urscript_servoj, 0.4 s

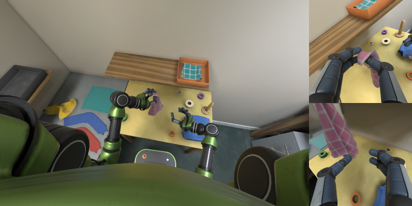R joints 14 -27 118 72 -92 17, 410 -97 241, 75 52 -41, 57 -82 0, 41, tips 0 -30 146, 12 28 147, -12 29 147. L joints -4 -15 136 48 -96 34, 466 60 350, 78 -42 -47, -61 -67 -41, 0, tips 0 4 141, 12 -6 145, -12 -4 144. Torso joints 751. Base. Camera 94 8 957, 45 6 -89, 13 -99 0
servoj([0.2472, -0.4630, 2.0606, 1.2561, -1.6074, 0.2947]) # right
rq_move(172) # right
set_thumb([0.000, -0.030, 0.146]) # right
set_index([0.012, 0.028, 0.147]) # right
set_middle([-0.012, 0.029, 0.147]) # right
servoj([-0.0760, -0.2544, 2.3660, 0.8352, -1.6700, 0.5983]) # left
rq_move(255) # left
set_thumb([0.000, 0.004, 0.141]) # left
set_index([0.012, -0.006, 0.145]) # left
set_middle([-0.012, -0.004, 0.144]) # left
set_torso([0.751])
set_base([0.000, 0.000, 0.0000])

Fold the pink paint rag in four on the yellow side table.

rq_move(173) # right
set_thumb([0.000, -0.029, 0.146]) # right
set_index([0.012, 0.029, 0.147]) # right
set_middle([-0.012, 0.028, 0.147]) # right
servoj([-0.0087, -0.2444, 2.3100, 0.9504, -1.6877, 0.4659]) # left
set_thumb([0.000, -0.010, 0.134]) # left
set_index([0.012, 0.007, 0.138]) # left
set_middle([-0.012, 0.007, 0.139]) # left
set_base([0.000, 0.000, 0.0005])
